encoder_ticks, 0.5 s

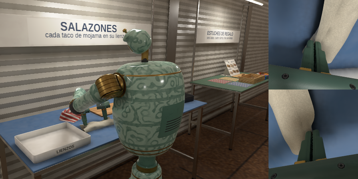R joints 54 -4 -32 53 149 150 58, 495 -75 36, -30 0 -95, 95 1 -30, 2. L joints 60 7 -53 56 106 -135 0, 498 97 36, -29 0 -96, -96 -2 29, 2. Torso joints 403. Base. Camera -770 867 643, 70 -68 -24, -69 -72 2
2659,1998,1682,2647,3741,3754,2713,2,2730,2123,1439,2683,3252,512,2046,2,403,0,0,2048

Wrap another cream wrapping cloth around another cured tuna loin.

2655,1991,1692,2633,3737,3737,2717,0,2730,2114,1439,2660,3242,519,2033,0,403,0,0,2048
